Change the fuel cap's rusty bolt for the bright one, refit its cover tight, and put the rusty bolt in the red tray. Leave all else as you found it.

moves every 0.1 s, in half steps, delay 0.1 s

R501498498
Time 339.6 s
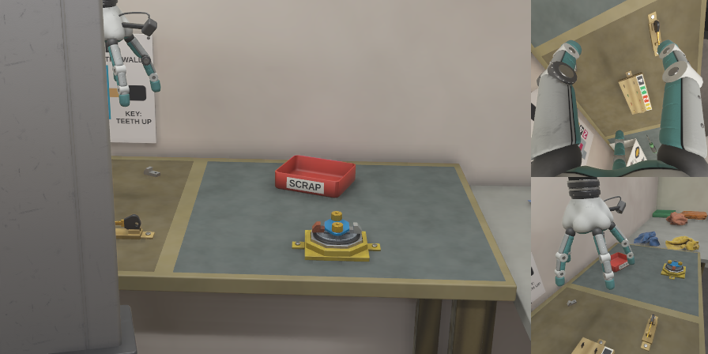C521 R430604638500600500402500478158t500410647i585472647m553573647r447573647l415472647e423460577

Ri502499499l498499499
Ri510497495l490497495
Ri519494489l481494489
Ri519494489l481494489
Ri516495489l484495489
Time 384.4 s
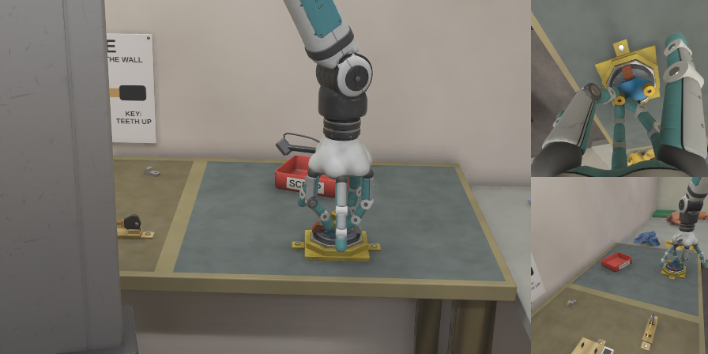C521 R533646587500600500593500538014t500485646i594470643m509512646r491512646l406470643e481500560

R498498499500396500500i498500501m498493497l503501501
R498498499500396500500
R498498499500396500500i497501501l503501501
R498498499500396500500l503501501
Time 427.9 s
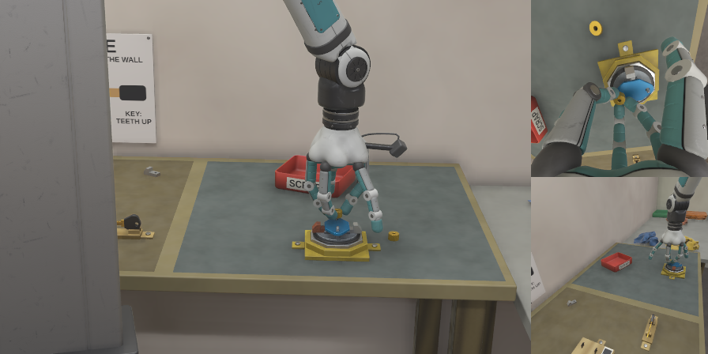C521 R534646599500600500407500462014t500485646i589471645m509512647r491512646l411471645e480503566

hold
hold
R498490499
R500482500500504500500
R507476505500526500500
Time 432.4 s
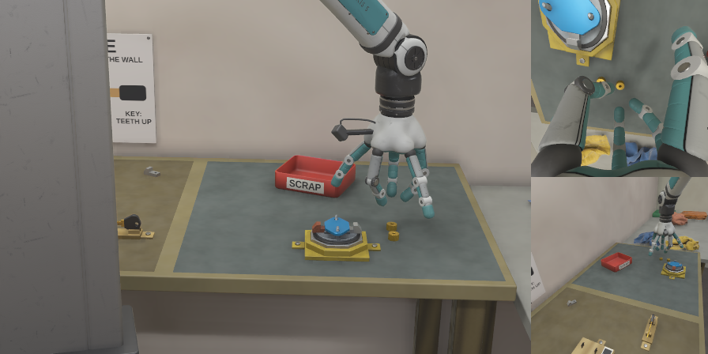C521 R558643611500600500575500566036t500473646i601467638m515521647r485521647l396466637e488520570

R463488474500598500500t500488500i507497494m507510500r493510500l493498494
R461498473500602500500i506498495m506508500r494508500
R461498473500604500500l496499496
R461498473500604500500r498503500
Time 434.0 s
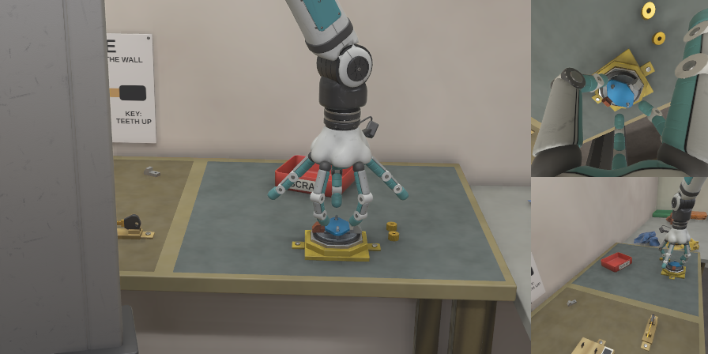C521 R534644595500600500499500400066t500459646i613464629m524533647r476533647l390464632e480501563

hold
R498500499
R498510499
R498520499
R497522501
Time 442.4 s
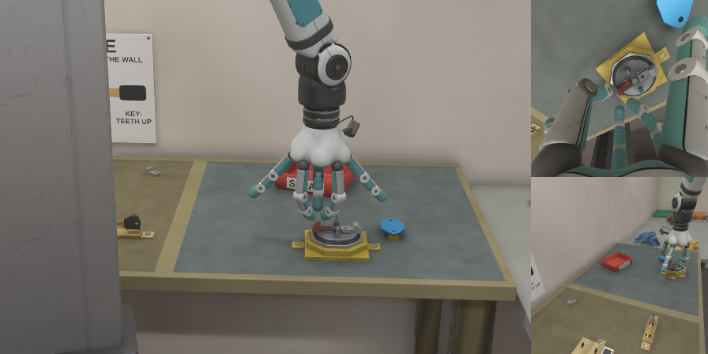C521 R525644594500600500498500400024t500480645i610465632m512515645r488516645l390464632e477497563

R498522499500502500500i503499497l497499497
R499526497t500500501l497499497
R499520497501502498500i503499497
R498512499
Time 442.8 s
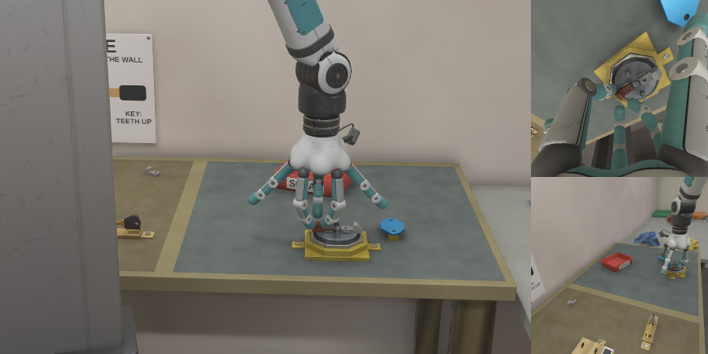C521 R525648594499600500497500400027t500478646i611464631m512517646r488518647l389464631e478499565

R498504499
R498500499
Rt500502500i502499498m499499500r501499500l499500499
Rt500506500m498497500r503496500
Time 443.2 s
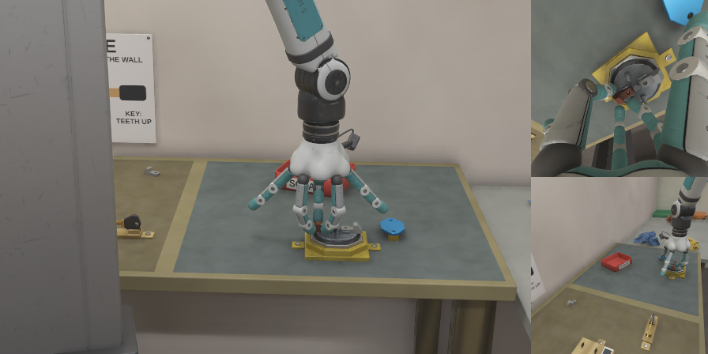C521 R525650594500600500496500400027t500478647i611464631m512517646r488518647l388464630e479501565

hold
Rt500506500m497496500r503496500
Rt500506500m497496500r503495500
Rt500506500m499498500
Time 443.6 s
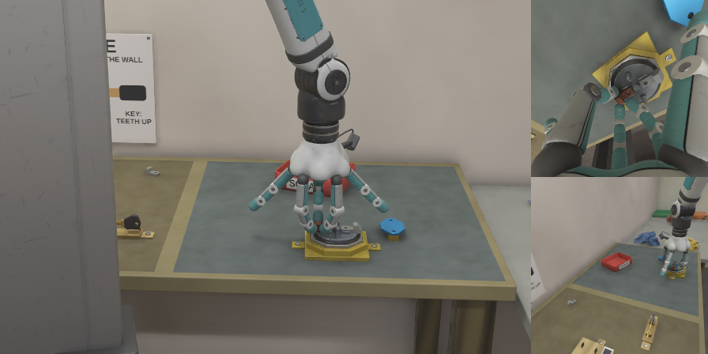C521 R525650594500600500496500400017t500485647i612463630m510515647r490514647l390464632e479501565

Rt500506500m501500500r503495500
Rt500503498m498497498r502497498
Rt500506495i498501502m496494496r504495495l501500500
Rt500509493i494502505m494491495r505492494l504501503
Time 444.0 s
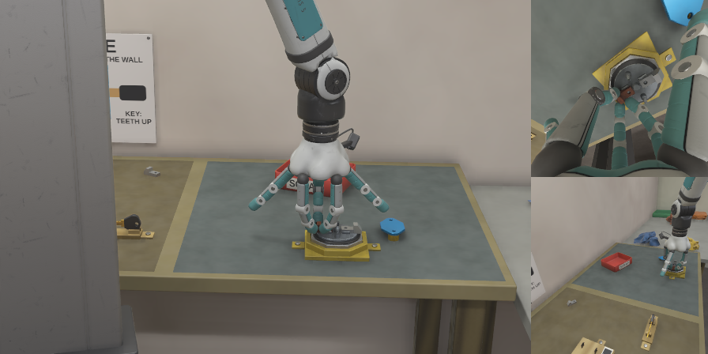C521 R525649594500600500496500400014t500487648i612463630m510514647r492513648l390464632e479500565

Ri492503507l506502505
R498498499500500500500t500507496i492503507m496492496l505502504
Ri495502504l503501502
Ri497501502l502500501
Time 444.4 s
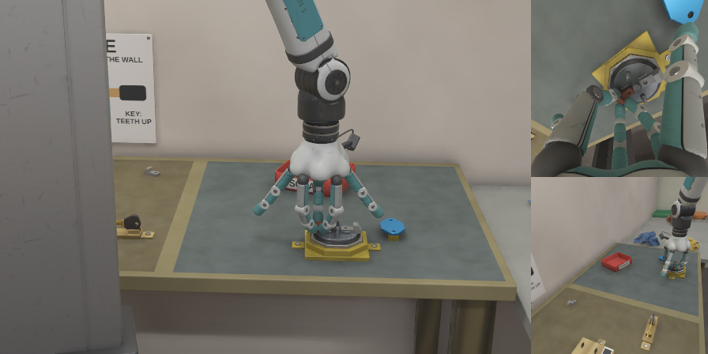C521 R525650594500600500496500400012t500489646i603467638m508514647r492513647l399467639e479501565

hold
hold
R498496499i497501502l497499498
R498492499
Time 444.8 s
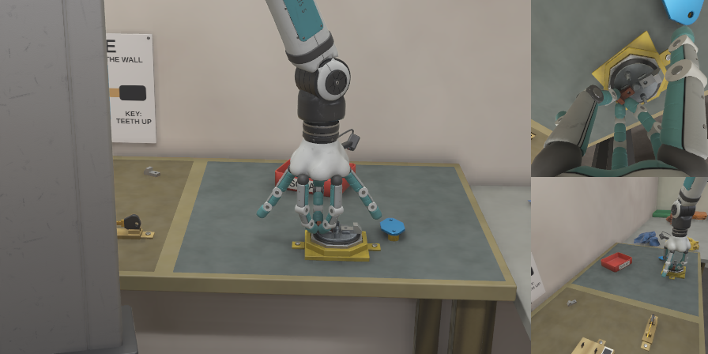C521 R525650594500600500496500400012t500489646i600468640m508514647r492513647l404468642e479501565

R498486499
R498482499
R498478499
R499472502500498500500
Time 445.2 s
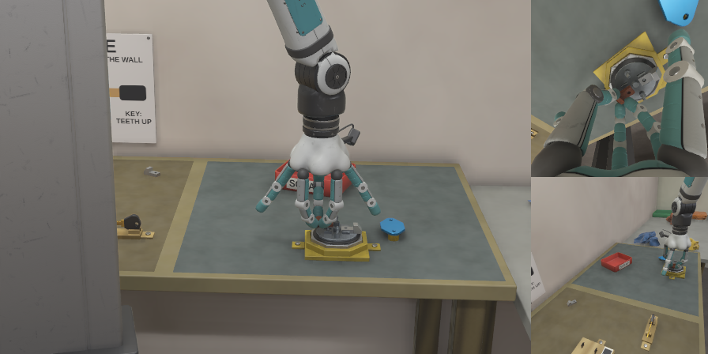C521 R525647594500600500496500400012t500488646i597469642m509512646r492512647l402468641e478499564

R499468521500490500500
R500468542500478500500
R501478573500464500500
R501490596500454500500
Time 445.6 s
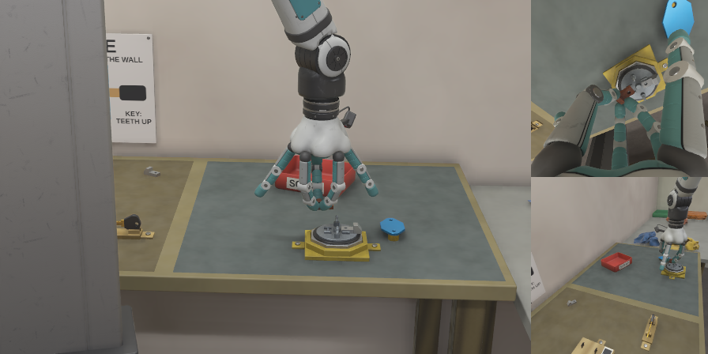C521 R526641600500600500508500400012t500488646i597469642m509512646r492512647l402468641e475496565

R502498607500448500500
R502500607500446500500
R502498607500446500500i499500500m496494496r504491495
R501498604502448501500
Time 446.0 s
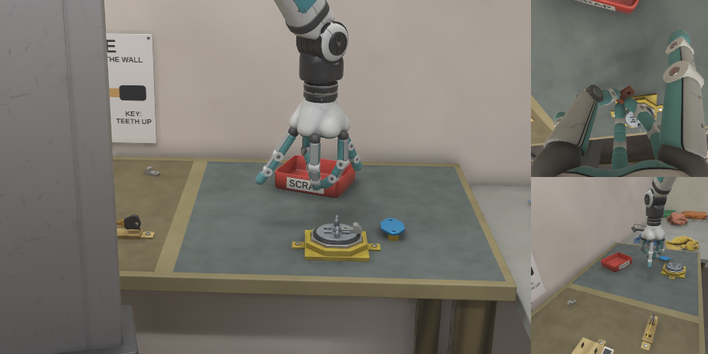C521 R526640623500600499545499411012t500488646i597469642m509512646r492512647l402468641e474503575

R501498604502448501500
R503498605502448501500i497501502m497495497r504492495
R503496603503448499500i496501502
R501498596503450499500
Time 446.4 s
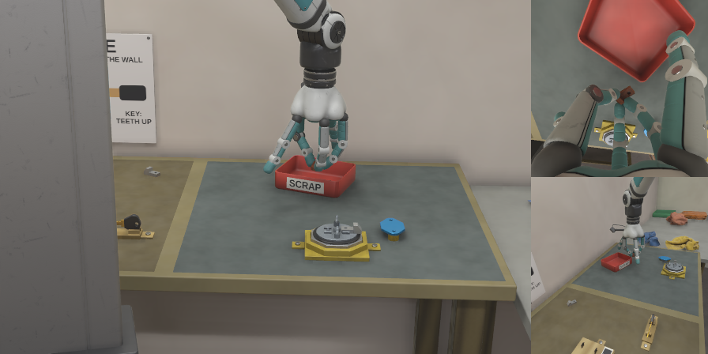C521 R527640647499600499576500435012t500488646i595469642m508512646r492512646l402468641e472515586

R501506581501460498500
R501516562500470500500i498501501
R501522532502482501500
R499522508
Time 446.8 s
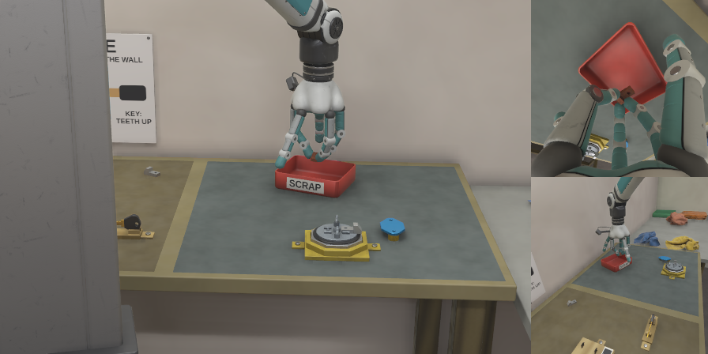C521 R527643663500600499591500459012t500488646i592470644m508512646r492512646l402468641e471529593

R499512497
hold
R499498497
hold
hold
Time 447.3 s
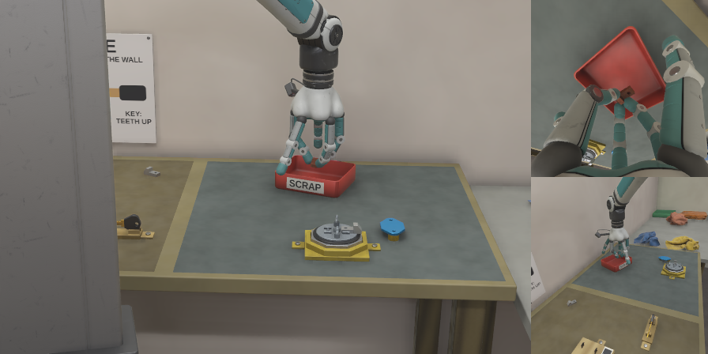C521 R527646663500600500592500460012t500488646i591471645m508512646r492512646l402468641e472533594

hold
R499496496
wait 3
R502506507
R505516515500498500500
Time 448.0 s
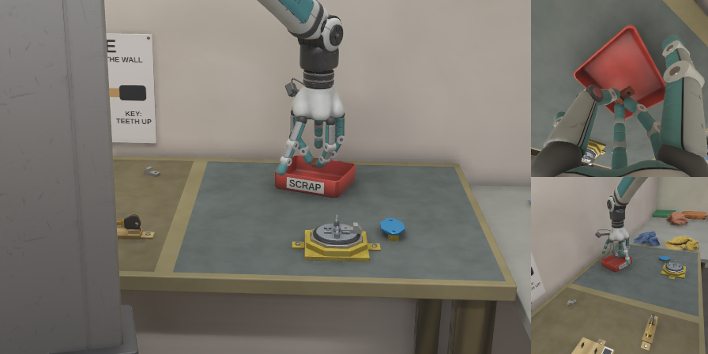C521 R528646663500600500592500460012t500488646i591471645m508512646r492512646l402468641e472533594

R503530510
R499538502
R499536497
R499526497i498500500r504491495
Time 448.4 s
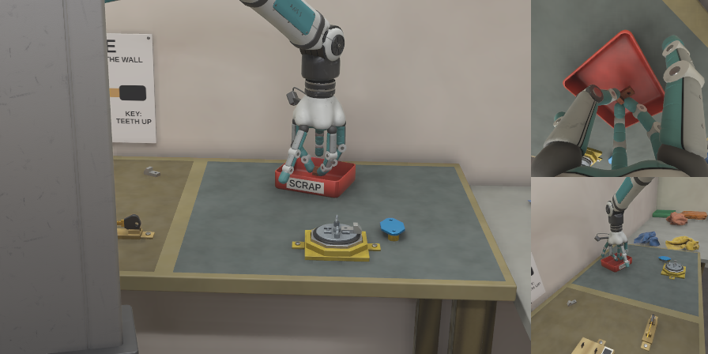C521 R528652666499600500592500460012t500488646i591471645m508512646r492512646l402468641e472541595

R499512497
R499504497
R499500497
hold
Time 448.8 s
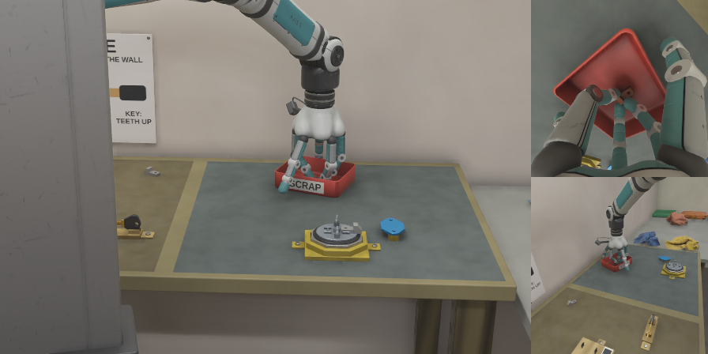C521 R529656666500600500592500460012t500488646i589471645m508512646r492512646l402468641e473544596

hold
R499498497500498500500t500506497m498497498r503493496l499500499
Rt500502499m499499500r501498499
Rt500499500m500501500r500501500l499500500
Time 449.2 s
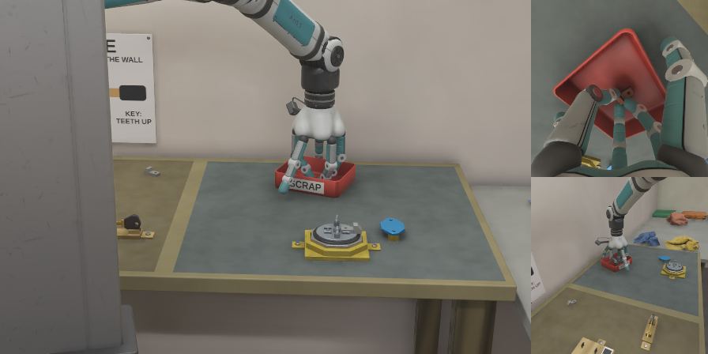C521 R529656665500600500592500461012t500488646i589471645m508512646r492511646l402468641e473544596

R499496497m501501500
R499490497r499501500
R499482497501502498500t500499500m501501500r499501500
R499470497t500497500i502500499m502502500r498502500
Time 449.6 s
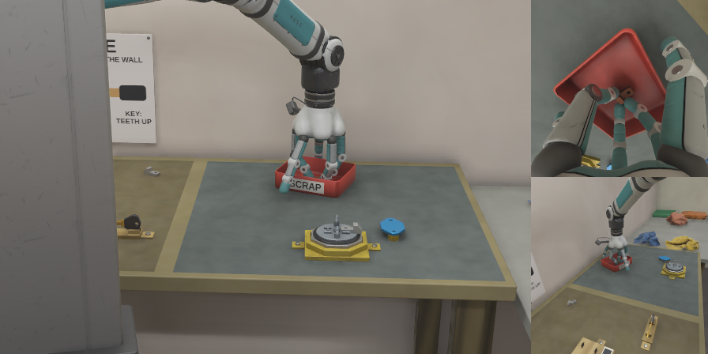C521 R529656665500600500592500461015t500486647i589471645m509513646r491513647l402468641e473544596

R497462497500500500500t500495500m502503500r497503500
R499454497i510497495r498502500l494498495
R496450499500498500500i515495491r499502500l490497492
R480450501500492500500l490497492
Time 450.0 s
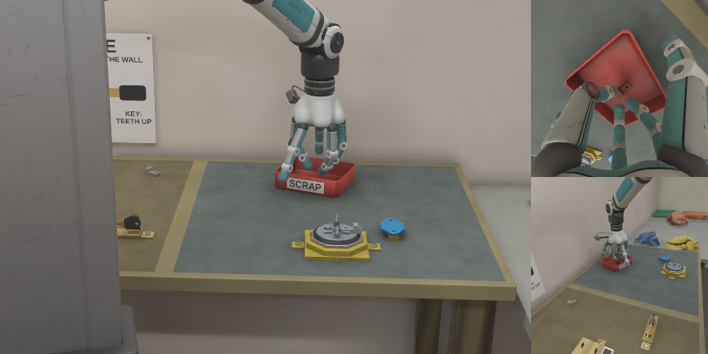C521 R529649665500600500592500461022t500482647i592470643m511516646r489515647l401468640e472538595

R457458506500482500500t500499500i514495490l490497492
R428474510500468500500i510497492
R403490514500456500500l496499496
R394496517500450500500i504499497l498499498
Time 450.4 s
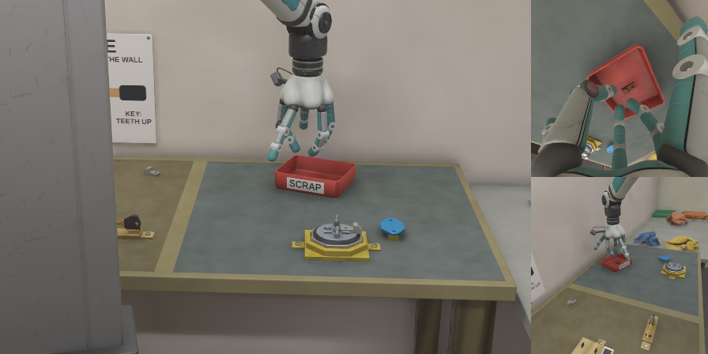C521 R520640667500600500597500474024t500480647i609465633m511516646r489516647l389464631e467527595

R394496517500450500500t500498500m502501501r499501500
R395498515499450502500
R395498515499452502500
R395498515500452500500
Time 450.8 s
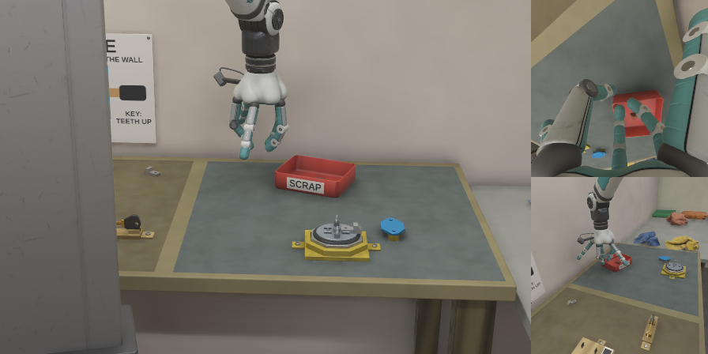C521 R497640671500600500599500511026t500479647i613463629m512517647r488517646l387463629e457518599

R394496517500450500500
R395498515499450502500
R395498515501452503500
R394498517502452501500
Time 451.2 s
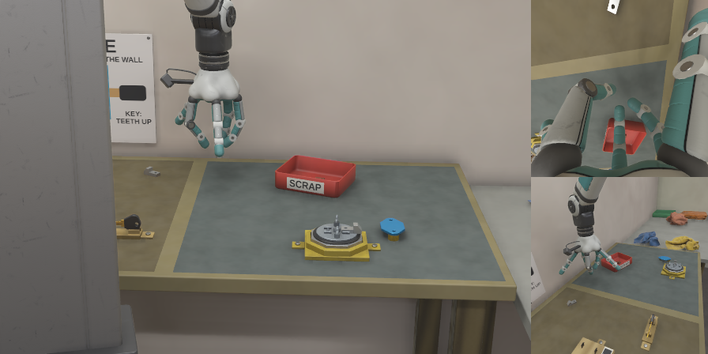C521 R474640675500600500588500547027t500478647i613463629m513517647r488517647l387463629e446513601

R396496518500450500500
R398500517500452500500
R406508513500456500500
R435528509499470502500
